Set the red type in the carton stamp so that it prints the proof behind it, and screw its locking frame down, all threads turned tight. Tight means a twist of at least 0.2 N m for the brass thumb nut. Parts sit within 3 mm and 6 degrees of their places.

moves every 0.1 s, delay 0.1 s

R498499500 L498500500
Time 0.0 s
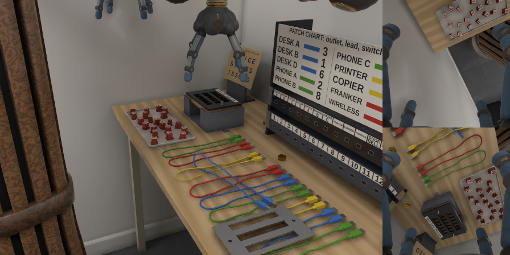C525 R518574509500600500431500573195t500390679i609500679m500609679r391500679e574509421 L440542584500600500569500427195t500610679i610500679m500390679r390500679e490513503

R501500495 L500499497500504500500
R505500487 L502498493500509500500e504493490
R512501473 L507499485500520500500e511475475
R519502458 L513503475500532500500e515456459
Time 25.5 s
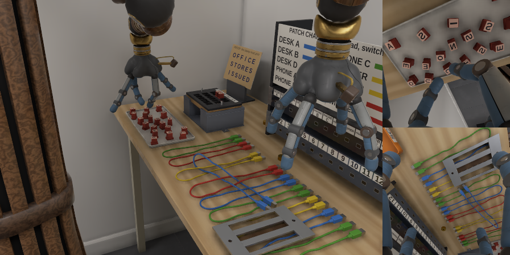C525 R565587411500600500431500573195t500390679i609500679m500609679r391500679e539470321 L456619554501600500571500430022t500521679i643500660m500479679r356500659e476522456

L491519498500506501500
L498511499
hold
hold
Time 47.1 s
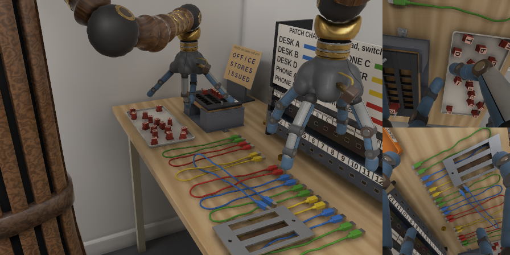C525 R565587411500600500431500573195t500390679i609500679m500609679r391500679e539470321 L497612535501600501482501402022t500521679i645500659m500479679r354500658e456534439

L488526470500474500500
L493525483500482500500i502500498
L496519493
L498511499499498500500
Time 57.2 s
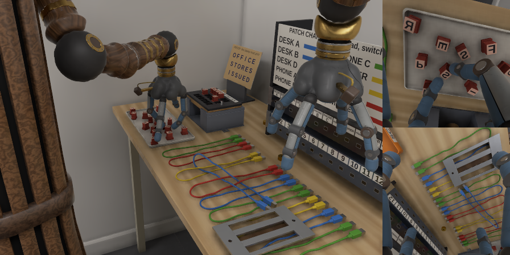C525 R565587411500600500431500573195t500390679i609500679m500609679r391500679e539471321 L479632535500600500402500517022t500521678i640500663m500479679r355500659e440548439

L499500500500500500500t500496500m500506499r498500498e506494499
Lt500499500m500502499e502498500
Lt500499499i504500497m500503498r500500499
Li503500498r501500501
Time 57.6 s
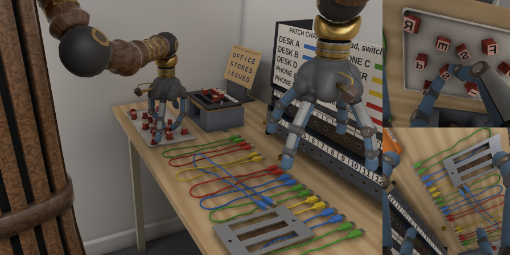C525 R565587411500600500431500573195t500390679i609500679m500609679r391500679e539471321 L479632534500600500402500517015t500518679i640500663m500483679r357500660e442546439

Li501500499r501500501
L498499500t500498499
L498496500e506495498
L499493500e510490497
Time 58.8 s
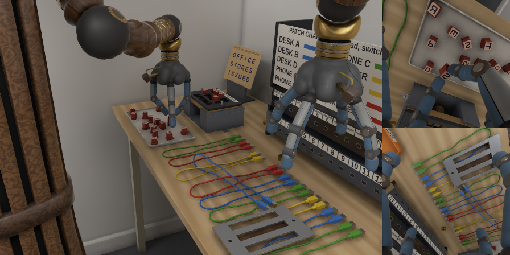C525 R565587411500600500431500573195t500390679i609500679m500609679r391500679e539471321 L483618536500600500401500485015t500518679i635500667m500483679r363500664e455534437

L516486508500453500500
L516487508500452500500
L517488509500452500500
L518489509500452500500
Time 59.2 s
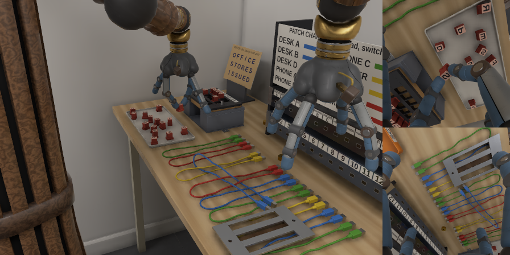C525 R565587411500600500431500573195t500390679i609500679m500609679r391500679e539471321 L491612540500600500435500424015t500518679i635500667m500483679r363500664e470519441

L517489509501452500500e525464513
L517490508501452500500
L518491508500453500500
L517492508500454500500
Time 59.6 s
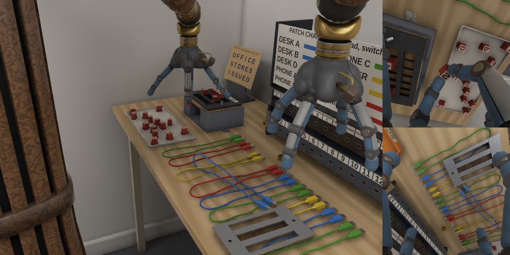C525 R565587411500600500431500573195t500390679i609500679m500609679r391500679e539470321 L499608544500600500503500400015t500518679i635500667m500483679r363500664e481503447

L516492509500455500500
L516493508500456500500e514476516
L517493508501456500500e512478515
L517493509501456500500e510481514
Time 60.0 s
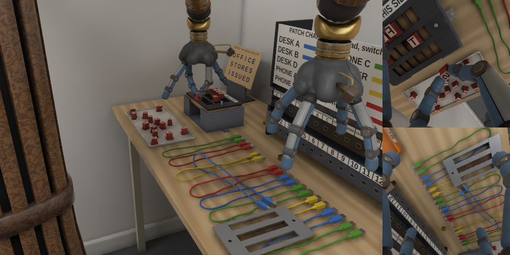C525 R565587411500600500431500573195t500390679i609500679m500609679r391500679e539470321 L507605547500600499566500425015t500518679i635500667m500483679r363500664e488492455

L517494509500457499500e509484515
L517495508500457499500e508486515
L517496508500458500500
L518497509500460500500
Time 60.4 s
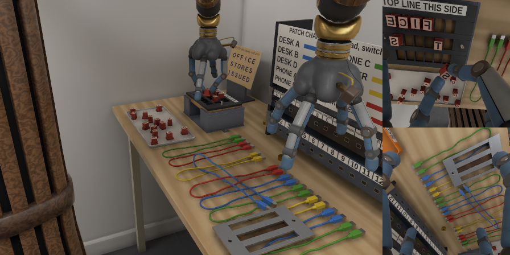C525 R565587411500600500431500573195t500390679i609500679m500609679r391500679e539470321 L515603551500600500598500482015t500518679i635500667m500483679r363500664e492485462

L518500509501466499500
L515506508501474499500
L509511505500483500500e502505511
L503512502500492500500
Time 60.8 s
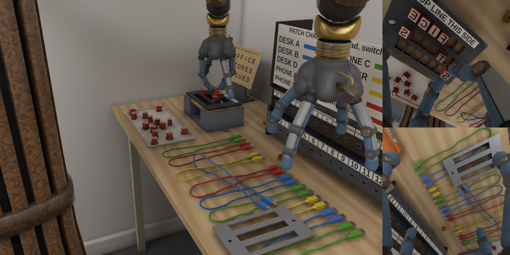C525 R565587411500600500431500573195t500390679i609500679m500609679r391500679e539470321 L524604555500600500593500536015t500518679i635500667m500483679r363500664e495484469

L500511500500497499500
L499508499
L498504500
hold
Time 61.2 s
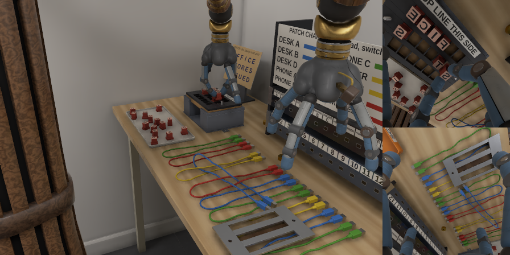C525 R565587411500600500431500573195t500390679i609500679m500609679r391500679e539470321 L525608556500600500591500541015t500518679i635500667m500483679r363500664e494486470

hold
hold
L499500499500500499500
L498502498500500498500
L498504498
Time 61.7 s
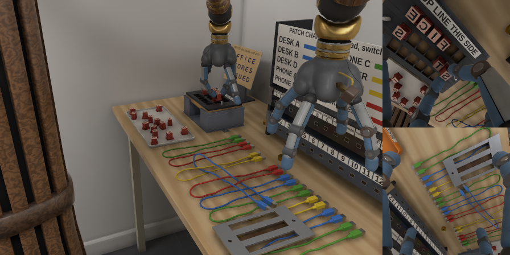C525 R565587411500600500431500573195t500390679i609500679m500609679r391500679e539470321 L524609555501600500591499540015t500518679i635500667m500483679r363500664e494487470

L498506499
L499507500
L499506500
L499503500
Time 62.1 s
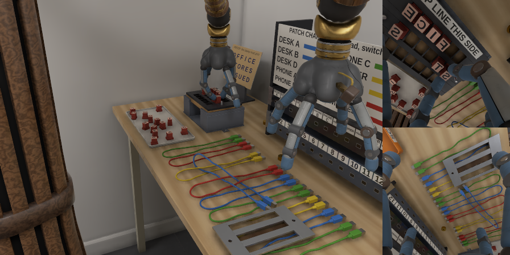C525 R565587411500600500431500573195t500390679i609500679m500609679r391500679e539470321 L524612555502600500592498540015t500518679i635500667m500483679r363500664e494488470

hold
hold
Li505500496m500501499
Lt500499500i502500499m500501500
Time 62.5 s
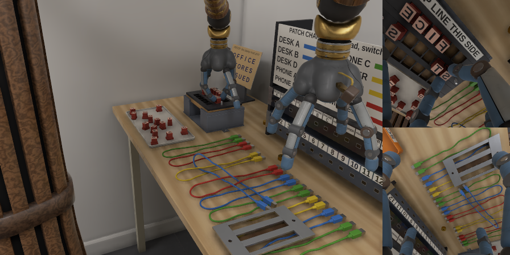C525 R565587411500600500431500573195t500390679i609500679m500609679r391500679e539470321 L524613555502600500592498540015t500518679i635500667m500483679r363500664e494489470

Lt500501500i501500500m500499500
Lt500502500m500499500
Lt500502500i499500501m500498500
Lt500502500m500498500
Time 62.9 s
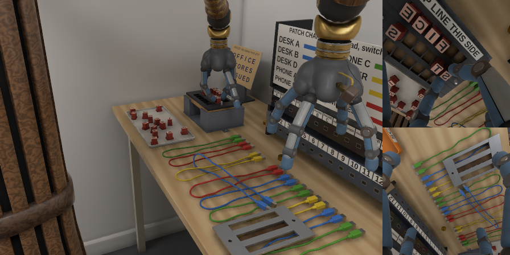C525 R565587411500600500431500573195t500390679i609500679m500609679r391500679e539470321 L524613555502600500592498540017t500519679i636500666m500482679r363500664e494489470

Lt500501500i504500497m500498500r497500498
Li507500494r494500496
Li508500494r493500495
Lr496500496
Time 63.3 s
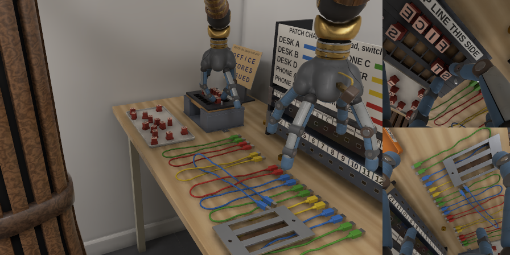C525 R565587411500600500431500573195t500390679i609500679m500609679r391500679e539470321 L524613555502600500592498540021t500521679i638500664m500480679r359500662e494489470

L498498500i505500495r498500498
L498490500500501501500i504500496r497500498
L495481500500504502500
L480473501500515501500i502500498r497500497e501484493
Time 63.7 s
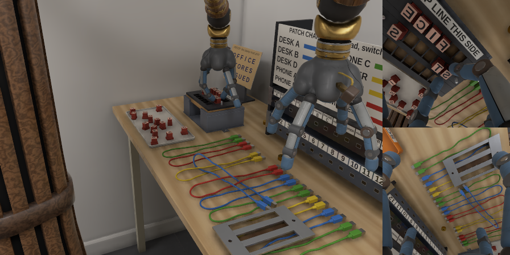C525 R565587411500600500431500573195t500390679i609500679m500609679r391500679e539470321 L524611555501600500592499540021t500521679i644500659m500480679r357500660e494488470

L463471502500526500500e499486488
L453480502500532500500e491515479
L452491502500535501500e483543475
L452498503500536501500e483544482
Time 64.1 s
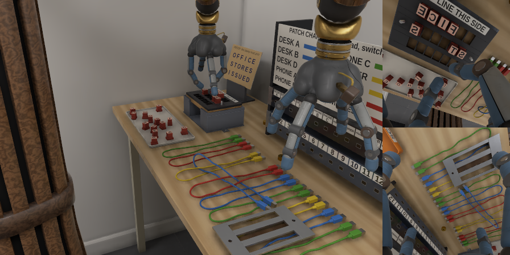C525 R565587411500600500431500573195t500390679i609500679m500609679r391500679e539470321 L508600556501600500600499500021t500521679i646500657m500480679r354500657e490492460

L452503503500536500500e487532490
L452507503499536500500
L451510502499537501500
L451514503500538501500
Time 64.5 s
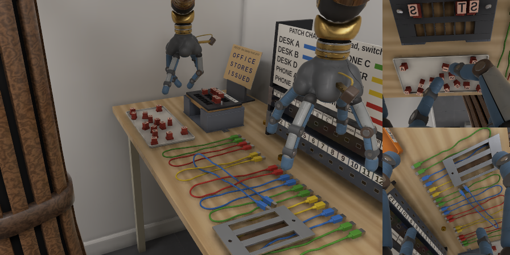C525 R565587411500600500431500573195t500390679i609500679m500609679r391500679e539471321 L491601556501600500588500453021t500521679i646500657m500480679r354500657e486502457

L451518502500539500500
L453526502500542500500
L456533502500543500500
L467536502499538500500
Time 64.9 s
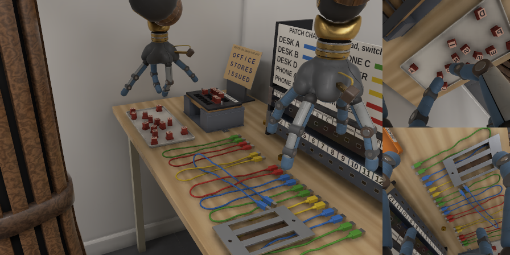C525 R565587411500600500431500573195t500390679i609500679m500609679r391500679e539470321 L470610557500600500546500411021t500521679i646500657m500480679r354500657e476522455

L481535501499530500500
L491528500500518500500
L497518500500507500500
L499508500
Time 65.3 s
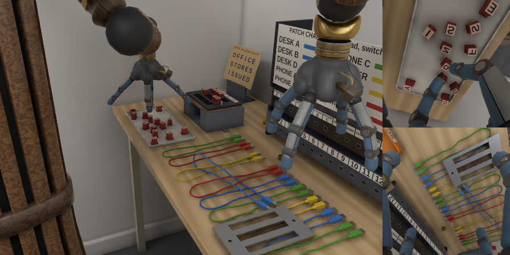C525 R565587411500600500431500573195t500390679i609500679m500609679r391500679e539471321 L461625558500600500501500400021t500521679i646500657m500480679r354500657e463539456

hold
hold
L498506500
L498513501
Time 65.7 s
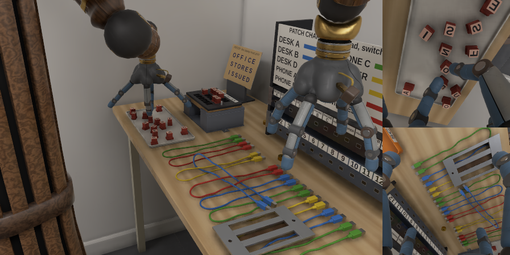C525 R565587411500600500431500573195t500390679i609500679m500609679r391500679e539471321 L461626558500600500501500400021t500521679i646500657m500480679r354500657e463539456

L498512501501500499500
L498508500t500497500m500503500
L499504500t500495500m500506500
L499502500500500500500t500495500
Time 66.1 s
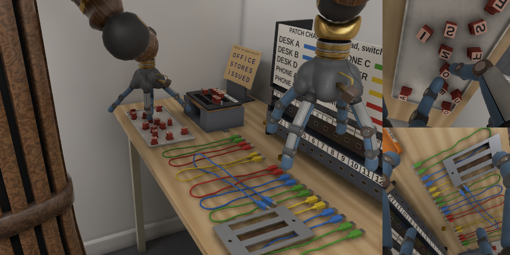C525 R565587411500600500431500573195t500390679i609500679m500609679r391500679e539471321 L460631558500600500501500400020t500520679i646500657m500480679r354500657e461541456

L499500500t500499500
Lt500498498i498500502m500504497r502500502
Li497500503r505500505
Li496500504r507500506
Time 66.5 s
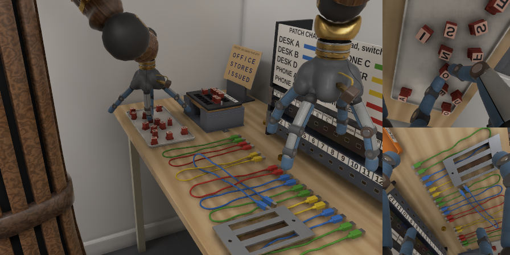C525 R565587411500600500431500573195t500390679i609500679m500609679r391500679e539471321 L461632558500600500501500400015t500518679i645500658m500483680r354500658e461541456

Li495500504r504500504
L499498500t500498499i494500505
L499491500r502500501
L500481500500501500500r501500500
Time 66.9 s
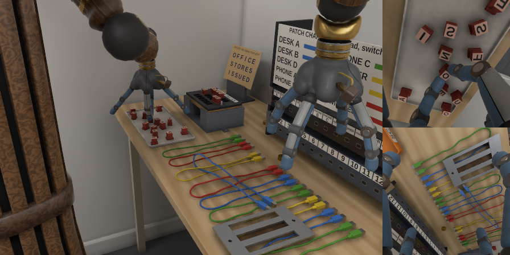C525 R565587411500600500431500573195t500390679i609500679m500609679r391500679e539471321 L461632558500600500501500400015t500518679i640500663m500483679r360500663e461541456

L508466501500508500500r502500501
L518455502500517500500
L532456504500529500500
L545463506500538500500
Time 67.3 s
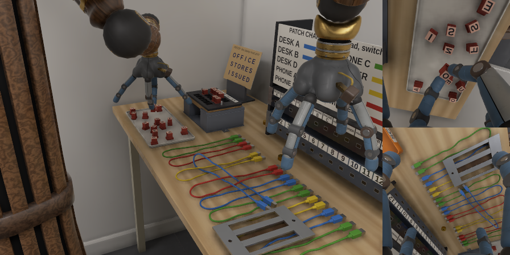C525 R565587411500600500431500573195t500390679i609500679m500609679r391500679e539471321 L465618558501600501488501401015t500518679i637500665m500483679r362500664e462539455

L553471507500542500500
L556476508500542500500
L558481507499542500500e507504523
L559486507500541500500e512499525
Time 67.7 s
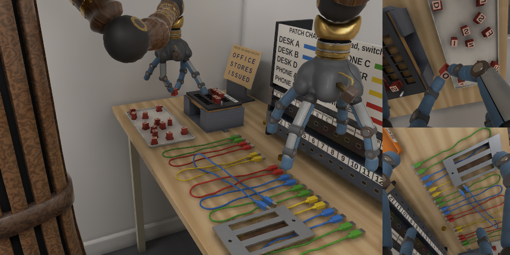C525 R565587411500600500431500573195t500390679i609500679m500609679r391500679e539471321 L487604561500600501434500425015t500518679i637500665m500483679r362500664e461543461

L559491507500534499500
L555497507500524498500
L541509505500513498500
L526519503
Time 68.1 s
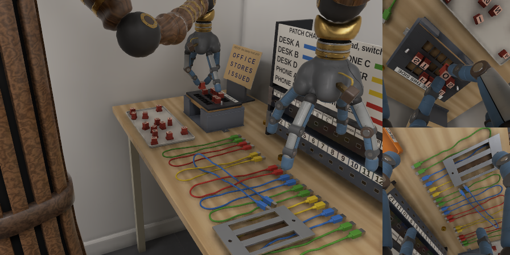C525 R565587411500600500431500573195t500390679i609500679m500609679r391500679e539470321 L513600564499600500406499466015t500518679i637500665m500483679r362500664e467542472

L511519501
L502513500
L499507500
hold
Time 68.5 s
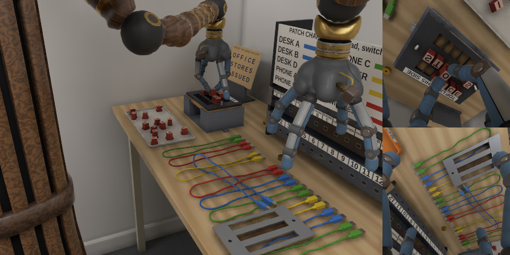C525 R565587411500600500431500573195t500390679i609500679m500609679r391500679e539470321 L520608565500600500405500470015t500518679i637500665m500483679r362500664e468542475

hold
hold
L498501501499498501500e506494502
L498503501498496503500
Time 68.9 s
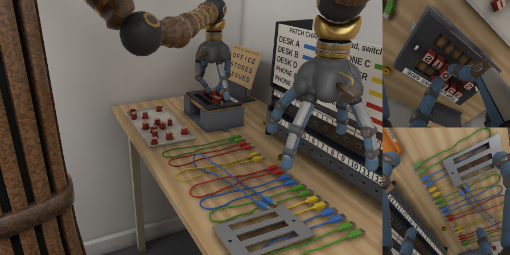C525 R565587411500600500431500573195t500390679i609500679m500609679r391500679e539470321 L520609565500600500405500469015t500518679i637500665m500483679r362500664e468542475

L499505501499496502500
L499506500
L498505500
L499503500i499500500m499503499r501500501
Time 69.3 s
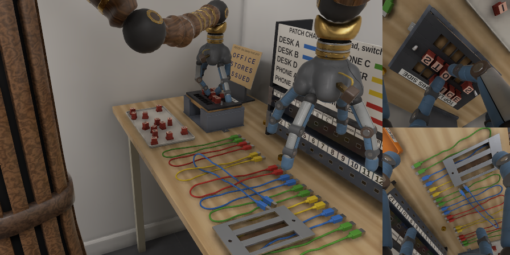C525 R565587411500600500431500573195t500390679i609500679m500609679r391500679e539470321 L520611565498600499406497465015t500518679i637500665m500483679r362500664e469541476

hold
hold
hold
L498499500t500499499m500501499
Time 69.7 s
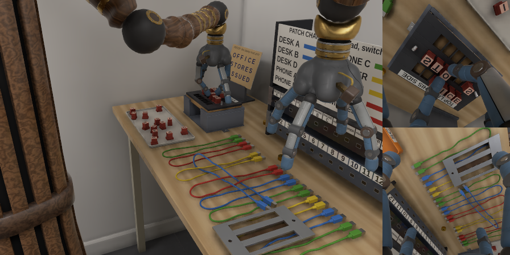C525 R565587411500600500431500573195t500390679i609500679m500609679r391500679e539470321 L520612565498600499406497465015t500518679i636500665m500483679r363500665e469541476

Lt500499500m500499500
Lt500501500
Lt500502500m500498500
Lt500503500m500498500
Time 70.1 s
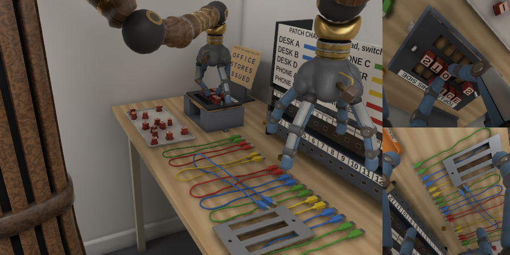C525 R565587411500600500431500573195t500390679i609500679m500609679r391500679e539470321 L520612565498600499406497465017t500519679i636500665m500482679r363500665e469541476

Lm500497500
Lt500501500
Lm500497501
Lt500499500m500497501
